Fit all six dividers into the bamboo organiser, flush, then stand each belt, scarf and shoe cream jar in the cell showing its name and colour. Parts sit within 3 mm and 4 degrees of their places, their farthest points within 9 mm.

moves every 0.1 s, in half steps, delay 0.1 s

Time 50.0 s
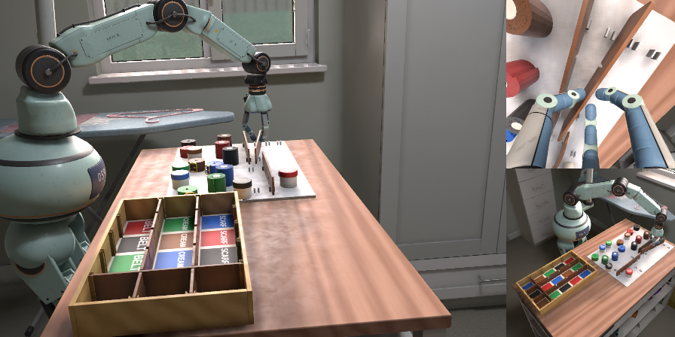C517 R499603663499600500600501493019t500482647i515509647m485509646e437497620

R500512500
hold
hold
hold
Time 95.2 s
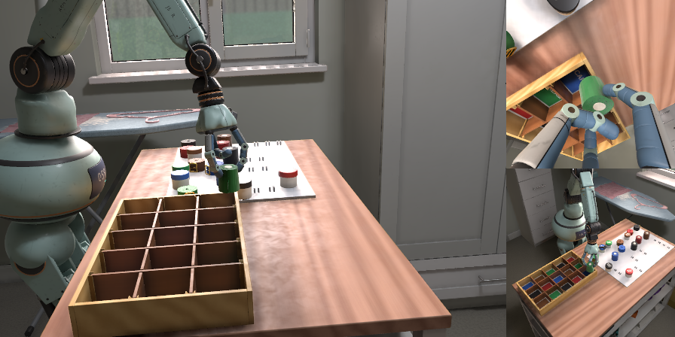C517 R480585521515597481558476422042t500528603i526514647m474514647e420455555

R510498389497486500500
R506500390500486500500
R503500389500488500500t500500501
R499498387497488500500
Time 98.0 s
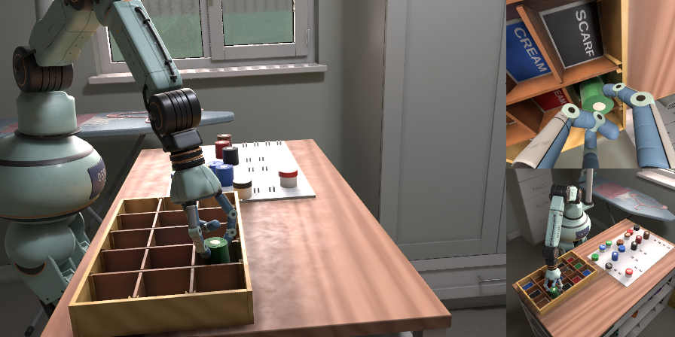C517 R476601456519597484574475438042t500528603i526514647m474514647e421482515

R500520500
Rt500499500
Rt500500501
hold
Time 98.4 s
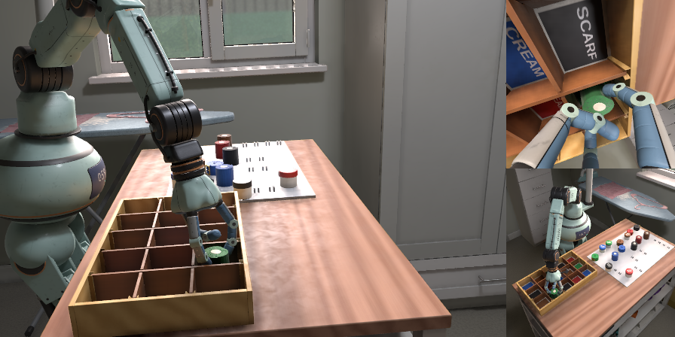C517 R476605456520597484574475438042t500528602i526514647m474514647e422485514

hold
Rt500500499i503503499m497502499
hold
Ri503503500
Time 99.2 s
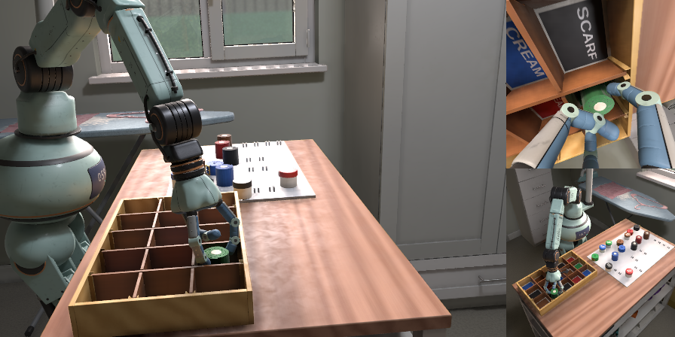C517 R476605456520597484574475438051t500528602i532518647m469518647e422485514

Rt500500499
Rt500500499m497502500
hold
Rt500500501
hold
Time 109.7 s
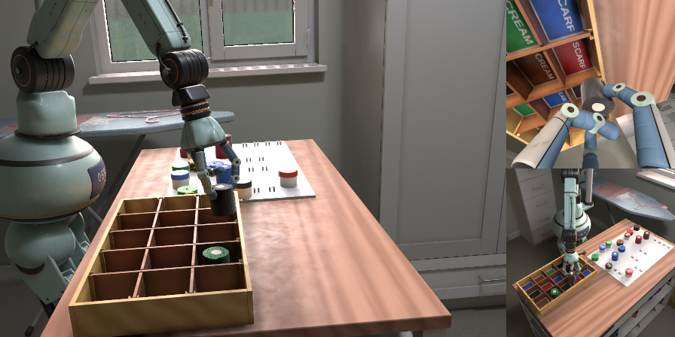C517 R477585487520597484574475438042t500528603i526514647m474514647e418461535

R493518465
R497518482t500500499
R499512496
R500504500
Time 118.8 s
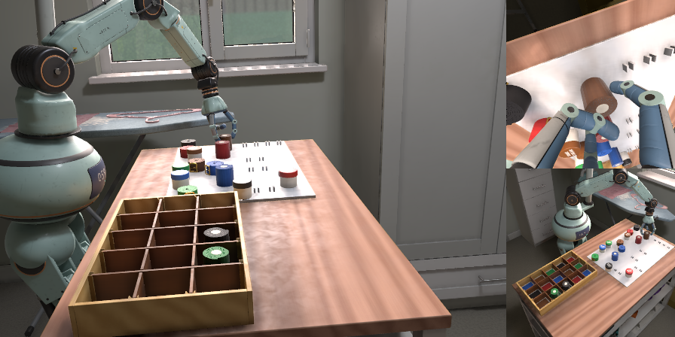C517 R465605682518597483572475435057t500528602i536520647m465520647e416487638

hold
Ri495497500m505497500
Ri496498500
Ri496498500
Ri496498500m505497500
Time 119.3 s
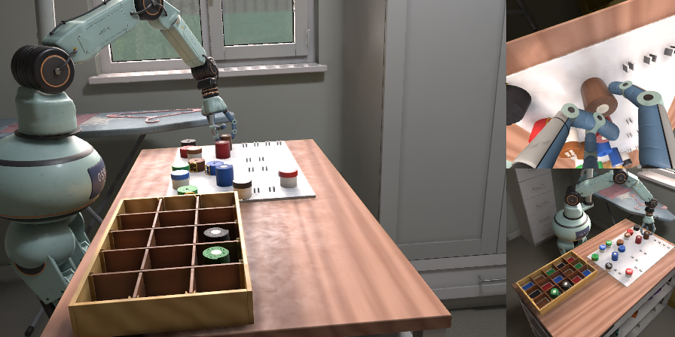C517 R465605682519597483572475435053t500528602i533519647m468519647e416487638

Ri496498500m505497500
Ri496498500
Ri496497500m504498500
Ri495497500
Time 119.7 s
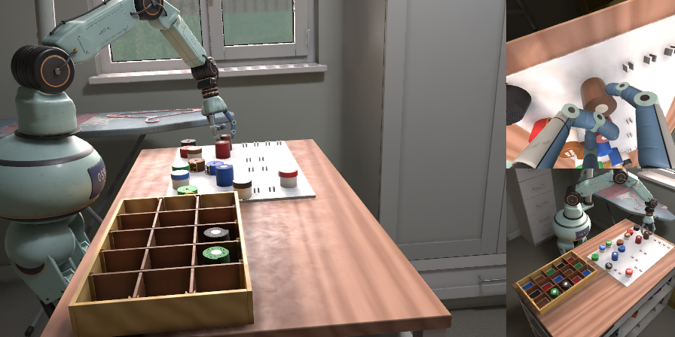C517 R465605682519597483572475435047t500528602i530517647m472516647e416487638

hold
hold
Rm502499499
R500490500
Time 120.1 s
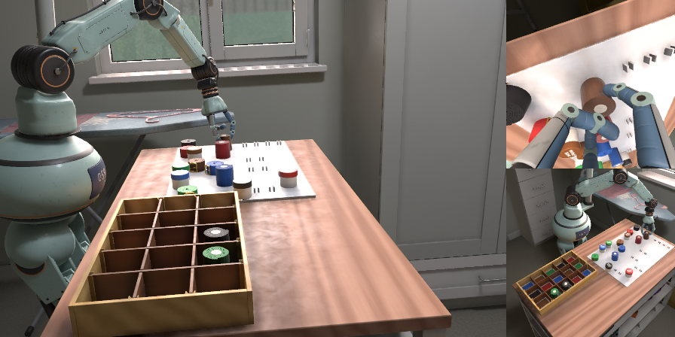C517 R465605682519597483571475435044t500528602i527515647m473515647e416487638

R500472500
R500446500
R500420497
R506418475
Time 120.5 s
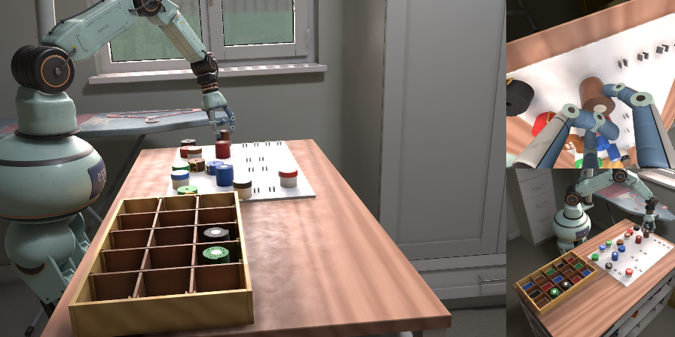C517 R465599682519597483571475435043t500528602i526514647m474514647e415483637

R513440435
R518468405
R521486393
R523496392
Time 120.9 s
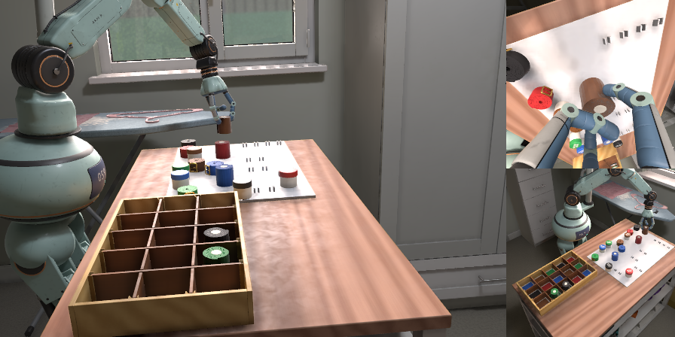C517 R467586669519597483572475435043t500528602i526514647m474514647e414470627

R523500392
R521500390
R520498391
R521498390
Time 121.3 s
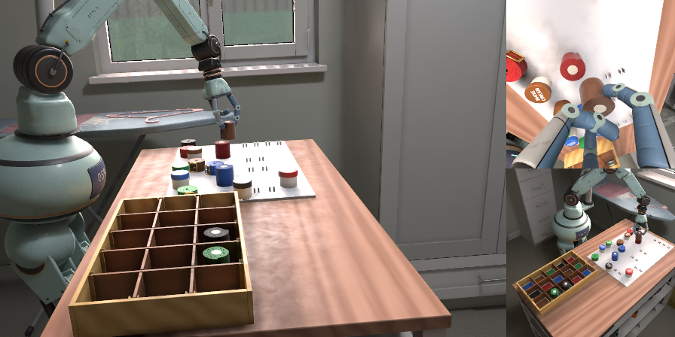C517 R472585646519597483572475435042t500528602i526514647m474514647e416462614

R521500390
R521500393
R520498391500498500500
R520498391
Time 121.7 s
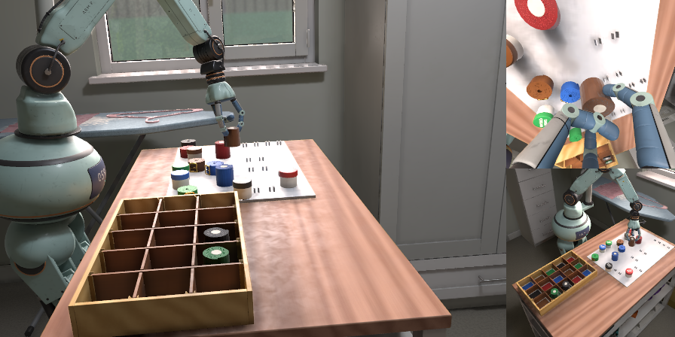C517 R476585622518597483572475435042t500528602i526514647m474514647e418457602

R517500391
R517498391
R514498391
R514500391497500500500
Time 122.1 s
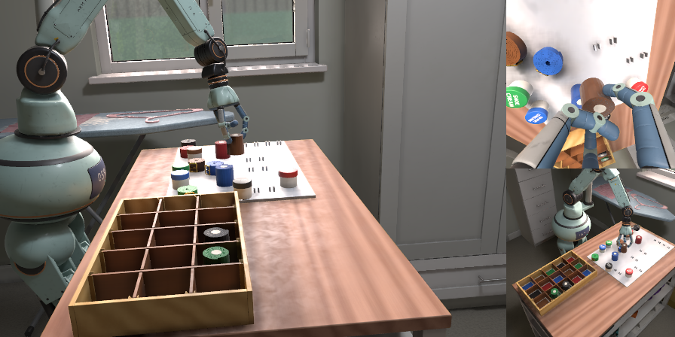C517 R480585598519597484572476435042t500528602i526514647m474514647e419454590

R514500391
R511498390
R509498390
R509500390500498500500
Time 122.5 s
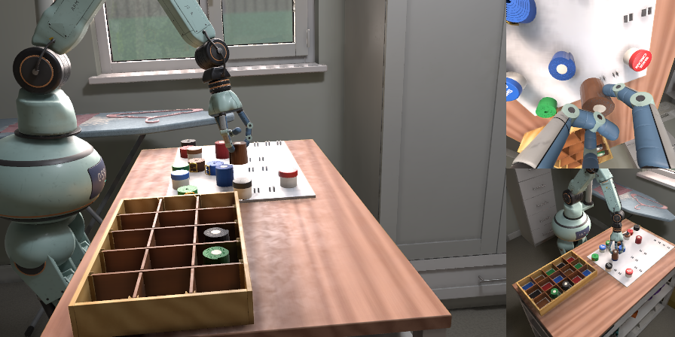C517 R483585574519597484572475435042t500528602i526514647m474514647e420453578

R507500388
R507498388
R506498390497500500500
R504498391
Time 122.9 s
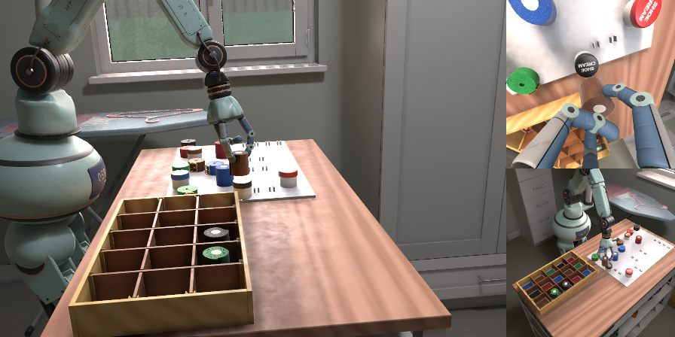C517 R484585549519597485573476436042t500528602i526514647m474514647e421454566

R502500388
R502500388
R499498387499498498500
R499498390
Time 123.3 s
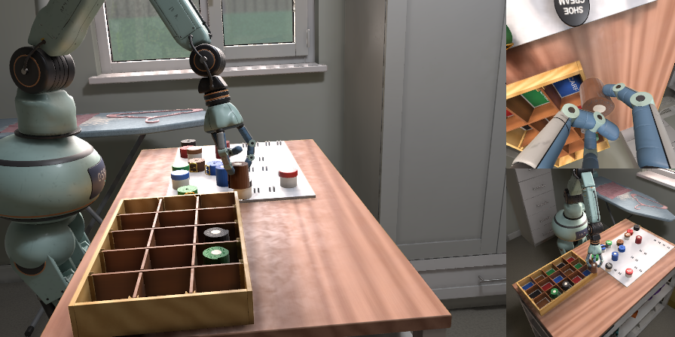C517 R485585525519597484573475436042t500528602i526514647m474514647e422456554

R497500391
R496500390
R494500388
R494498388
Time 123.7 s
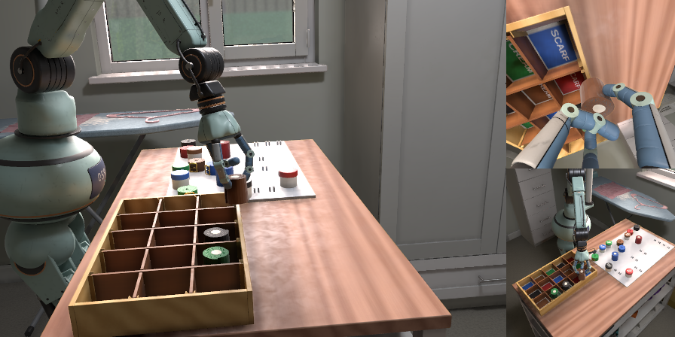C517 R484585501520597484573475437042t500528602i526514647m474514647e421460542

R493498389498498501500
R491500391
R491500391
R491500391
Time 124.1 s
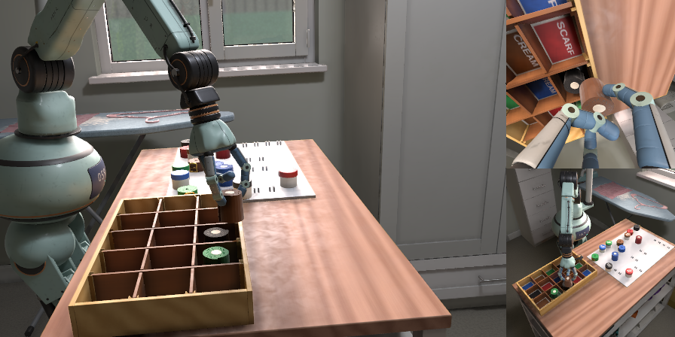C517 R482585476519597484574475438042t500528602i526514647m474514647e421467530

R491500391
R490502392
R491502393
R494506406
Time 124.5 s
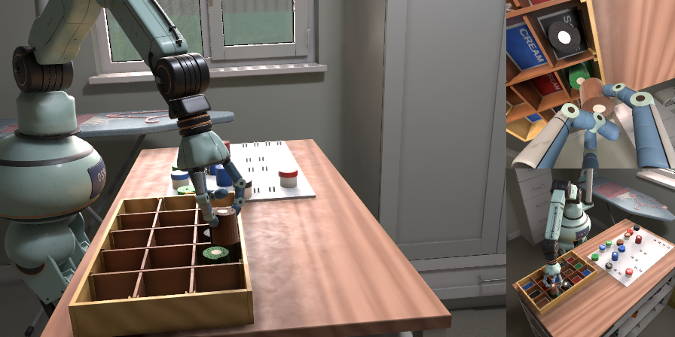C517 R480585452519597484574475438042t500528602i526514647m474514647e419477517

R495512425
R495516448499500498500
R498518471
R497514487
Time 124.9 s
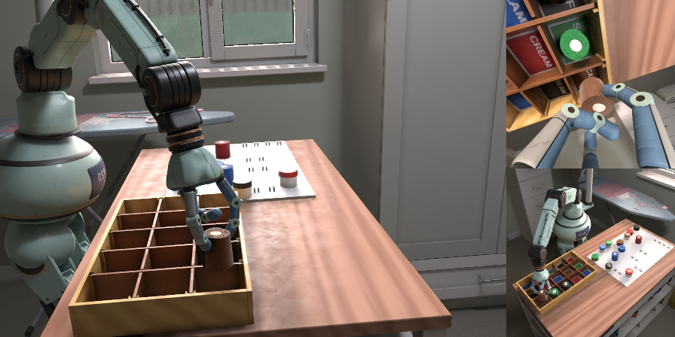C517 R479587435520597484574475438042t500528602i526514647m474514647e419489507

hold
R500500500
hold
hold
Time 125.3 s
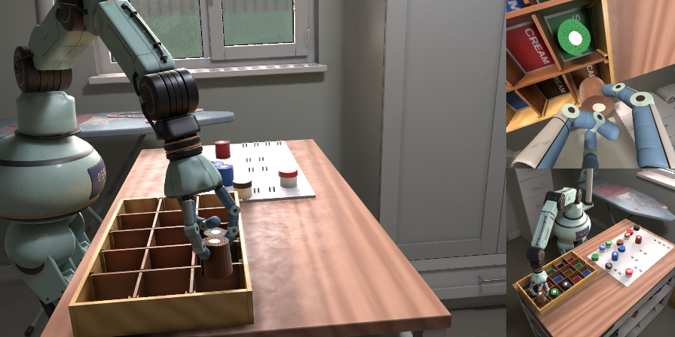C517 R479589433520597484574474438042t500528602i526514647m474514647e418491506

R502502499
R502504499
hold
hold
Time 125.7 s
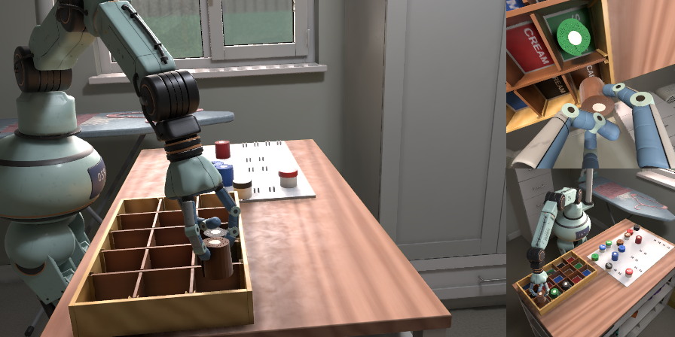C517 R479590433520597484574474438042t500528602i526514647m474514647e419492506

hold
hold
R498508501
R498518504
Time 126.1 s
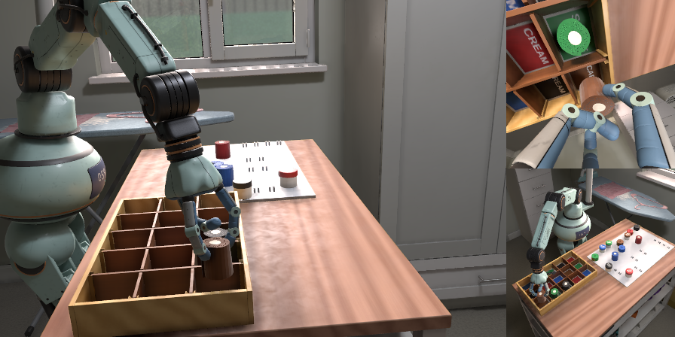C517 R479590433520597484574474438042t500528602i526514647m474514647e419492506

R498532504500498500500
R498546501
R500554500
R502548499
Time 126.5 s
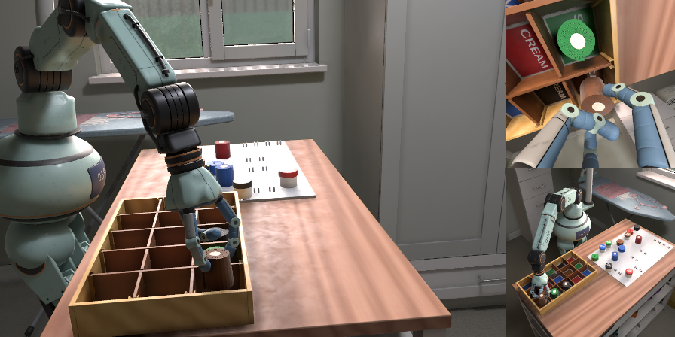C517 R479596434520597484574474438042t500528602i526514647m474514647e419495505

R500536500
R500524500
R500512500
hold
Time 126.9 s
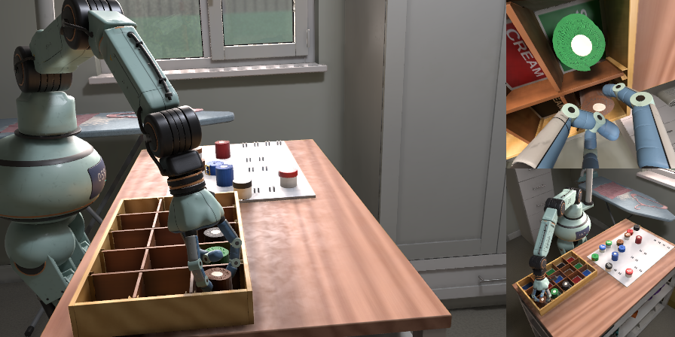C517 R479605434520597484574474438042t500528602i526514647m474514647e421500504

hold
hold
Ri503502500m496503500
Ri503502499
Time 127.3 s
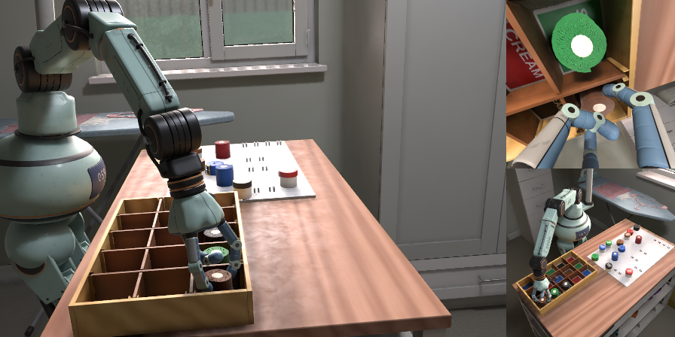C517 R479605434520597484574474438042t500528602i526514647m474514647e421500504

hold
Ri503502500m496503500
Ri504503500m496503500
Ri504503500m496503500
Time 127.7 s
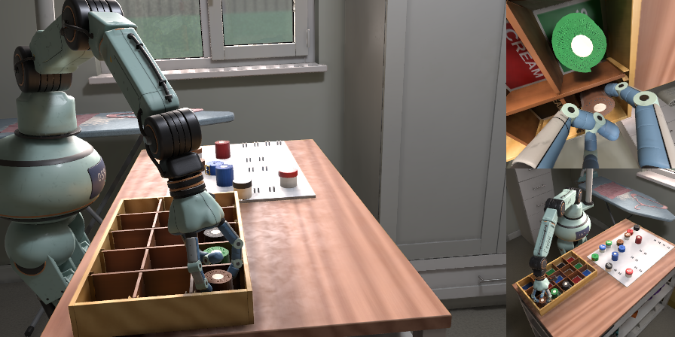C517 R479605434520597484574474438049t500528602i529516647m469518647e421500504

Ri504503500m496502500
Ri504503500
hold
hold
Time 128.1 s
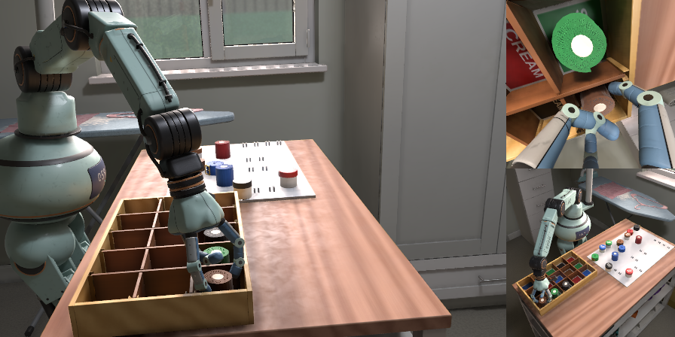C517 R479605434520597484574474438056t500528602i534520647m465520647e421500504

hold
Ri501500500
R500496500
R500484500
R502468503
R513452523500496500500
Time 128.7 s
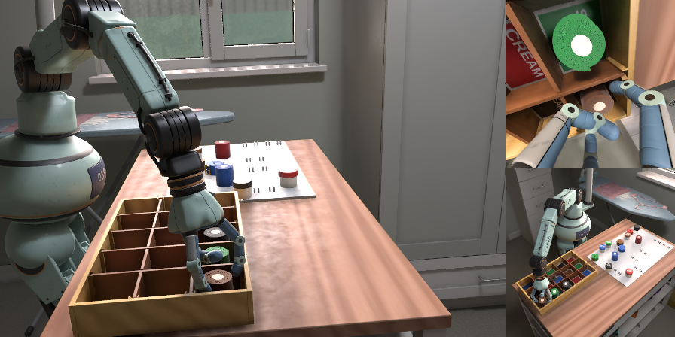C517 R479604434520597484574474438057t500528602i535520647m465520647e420499504

R525448549500488500500
R536464573500478500500
R544486590500468500500
R542498597501464502500t500500501
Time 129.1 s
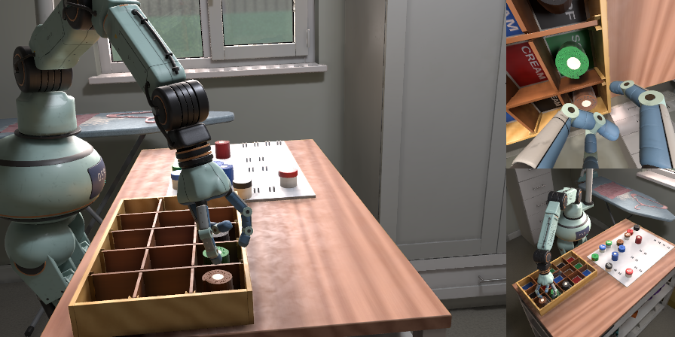C517 R484594444522596485580474445057t500528602i535520647m465520647e422489510

R537498600501464502500
R531498602500464500500
R524498603500464500500
R518500605501462502500t500500499
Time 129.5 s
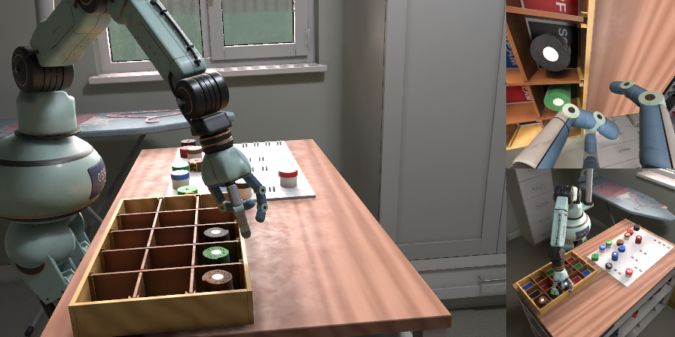C517 R492594465524597491591474469057t500528603i535520647m465520647e426482520

R512500607503464500500
R506498606502464499500
R502498607500462500500
R496498606501464502500t500500501
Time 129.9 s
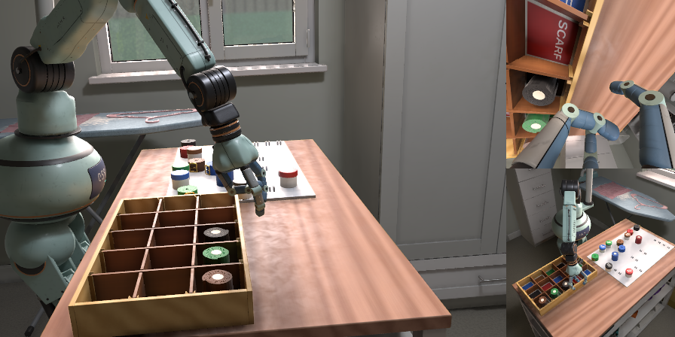C517 R495593489526597498596474495057t500528602i535520647m465520647e427475530

R492500605503464500500
R487500604503464500500t500500499
R482498605501464502500t500500499
R479498604500464500500
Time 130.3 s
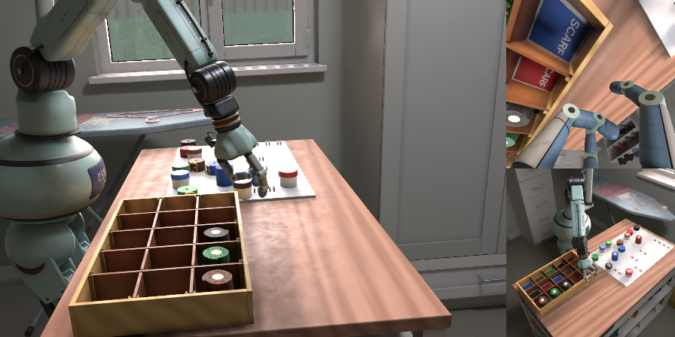C517 R493593512525597506594474522057t500528602i535520647m465520647e428468539

R477500604502462499500t500500501
R473500602503464500500
R471498603501464502500
R468498603501462502500
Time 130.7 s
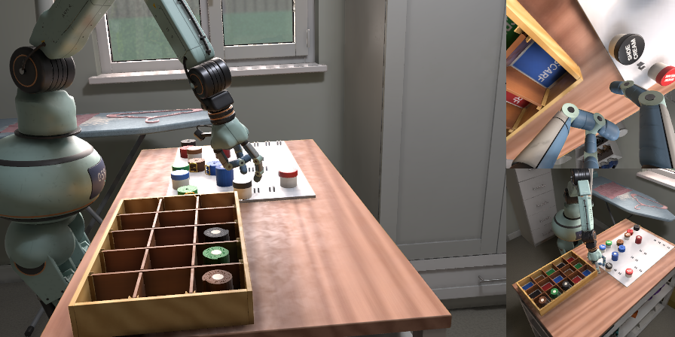C517 R488593535523597512585474546057t500528602i535520647m465520647e426462549

R464500601501462502500
R463500599501464502500t500500499
R462500598500466500500
R462502595502468499500t500499500
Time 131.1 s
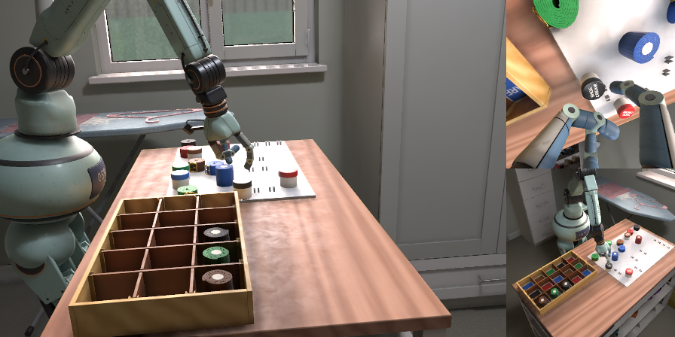C517 R480593557518597518569475568057t500529602i535520647m465520647e425458559

R466506587503472500500t500500501
R473510569501482502500
R479514549501490502500
R488518530t500500499
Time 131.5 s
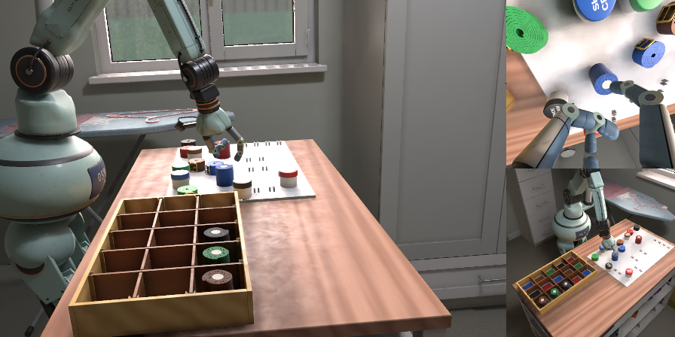C517 R473594576514597521554475581057t500528603i535520647m465520647e424456568

R494516515
R499512506
Rt500500501
R500502500t500500501
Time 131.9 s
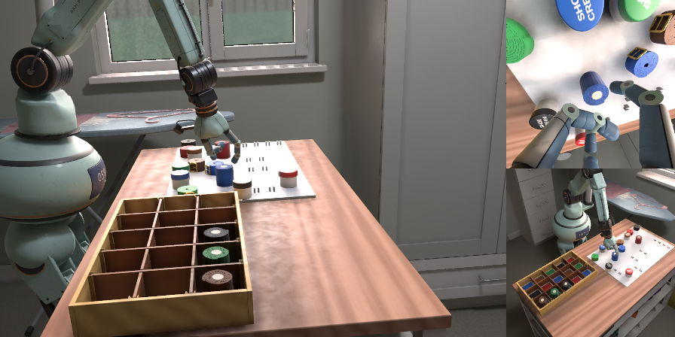C517 R471597580513597521552475581057t500528602i535520647m465520647e426458570

hold
hold
Rt500500499
hold
R500506500
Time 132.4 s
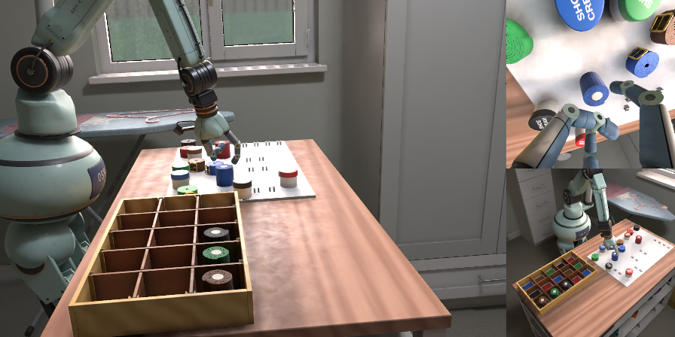C517 R471597580513597522552475581057t500528602i535520647m465520647e426458570

R501514502t500500501
R501524502t500500501
R500532500
R500528500
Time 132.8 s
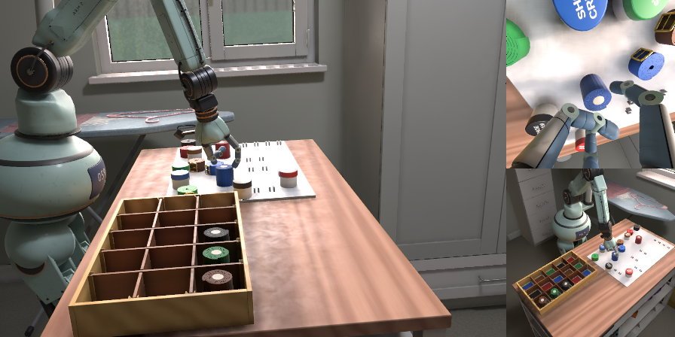C517 R471601581513597522552475581057t500528603i535520647m465520647e428460570

R500518500t500500499
R500508500
hold
hold
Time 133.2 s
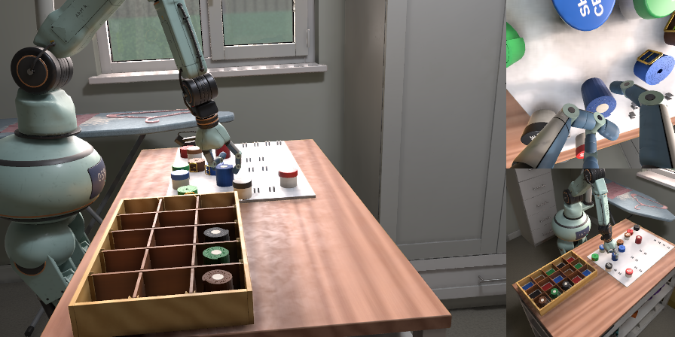C517 R471605581513597522552475581057t500528602i535520647m465520647e431463569

Rt500500501
Ri496498500m505497500
Rm504498500
Rt500500499m504498500
Ri496498500m504498500
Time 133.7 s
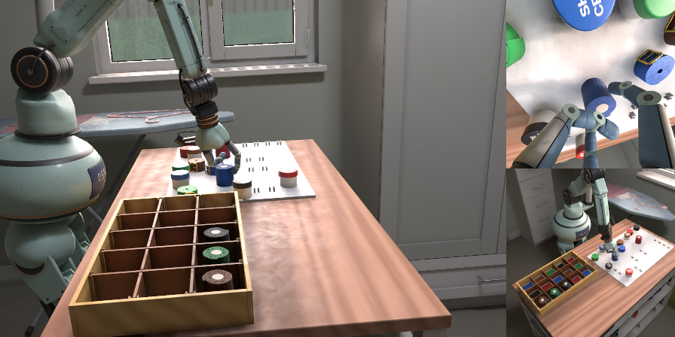C517 R471605581513597522552475581053t500528603i533519647m468518647e431463569

Ri496498500m504498500
Rt500500501i496498500m504498500
Rt500500501i496498500m504497500
Ri496498500m505497500
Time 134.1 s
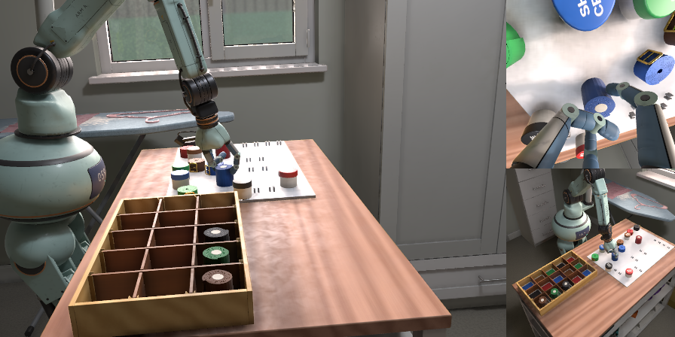C517 R471605581513597522552475581048t500529602i530517647m471517647e431463569

Ri496498500
Ri496498500
Rt500500499
hold
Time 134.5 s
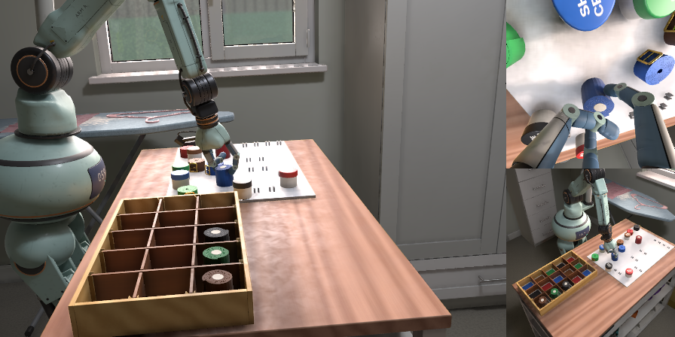C517 R471605581513597522552475581044t500529603i527515647m474514647e431463569

Rt500499500
R500498500t500500501
R500484500
R500464500
R500434500t500500499
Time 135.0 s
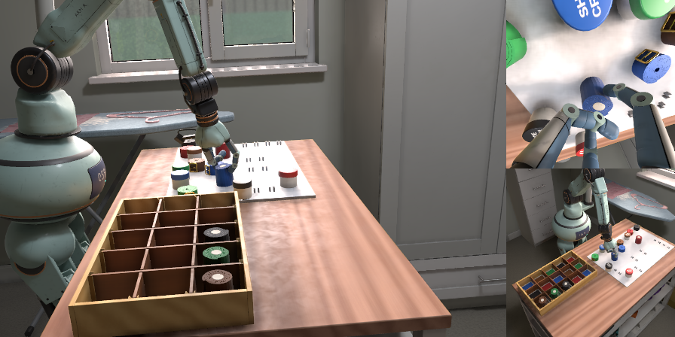C517 R471602581513597522553475581042t500528603i526515647m474514647e430462569

R500414493
R500426457500504500500
R499454417500506500500
R501478396500506500500t500500501
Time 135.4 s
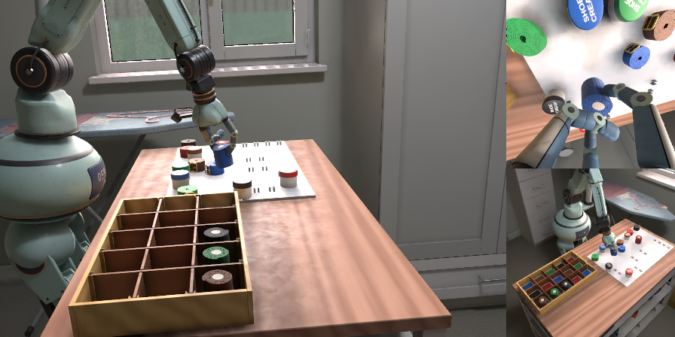C517 R471587574514597521554474580042t500528602i526515647m475514647e419452568

R500490392500506500500
R500498392500506500500
R500500389500506500500
R500500389498506501500t500500499
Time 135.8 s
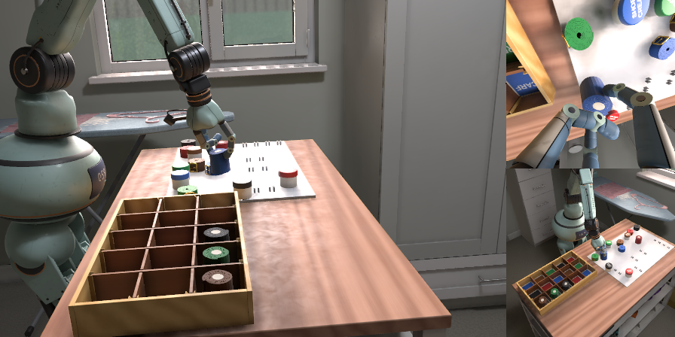C517 R471585551515596522557473578042t500528603i526515647m475514647e416452557

R500498392497506500500
R499502397497506500500
R500504404500506500500
R500512422500504500500t500500501
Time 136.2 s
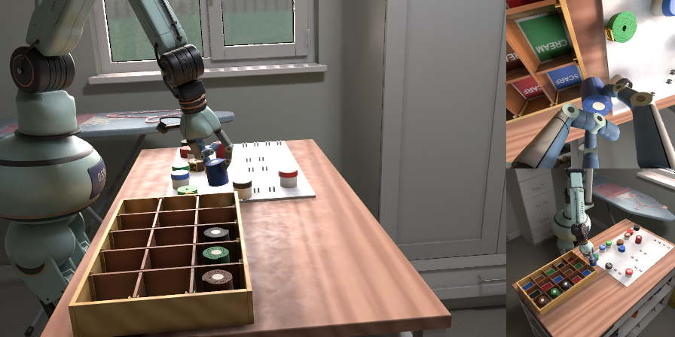C517 R471585527516596521561474575042t500528602i526515647m475514647e416455546

R500516444497504500500
R500516467
R501516484t500500499
R501510494500500500500
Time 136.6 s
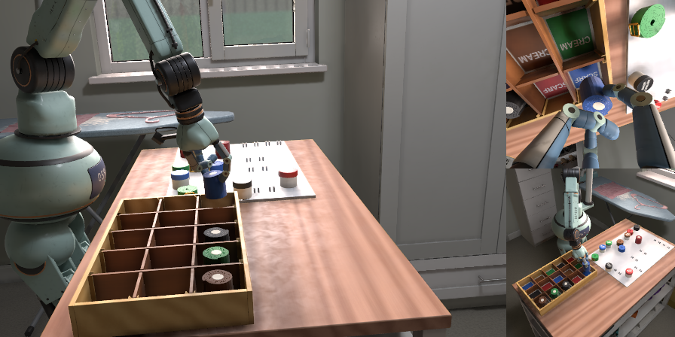C517 R471588516517597520562474574042t500529603i526515647m475514647e418459538

R500506500t500499500
Rt500500501
hold
hold
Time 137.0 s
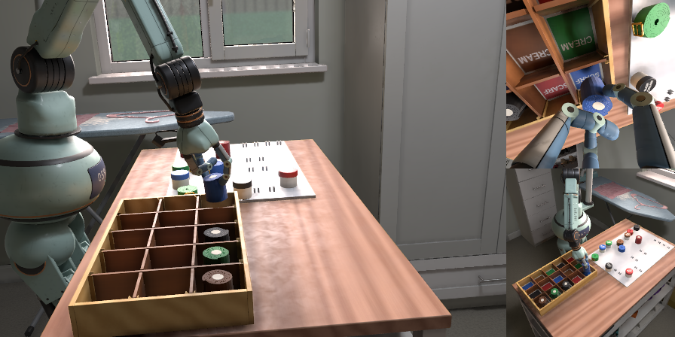C517 R471589516517597520562474574042t500528603i526515647m475514647e418460537

Rt500500499
hold
hold
R498506497
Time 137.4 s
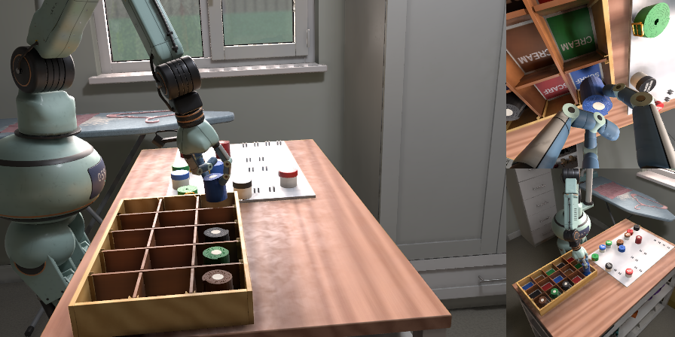C517 R471589516517597520562474574042t500528602i526515647m475514647e418460537

R496516495t500500501
R498532497
R500544497
R500550500
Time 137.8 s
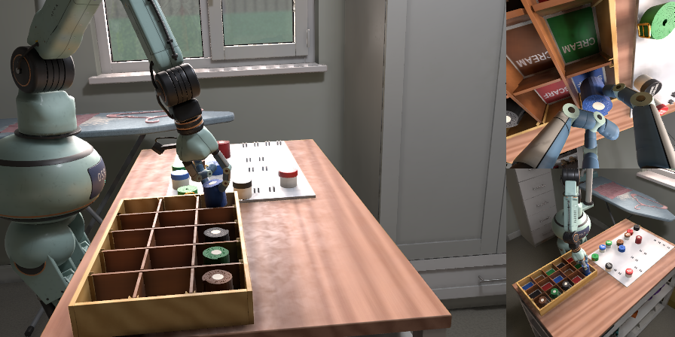C517 R470594516517597520562474574042t500528603i526515647m475514647e420462536

R500548500t500500499
R500536500
R500522500
R498510501
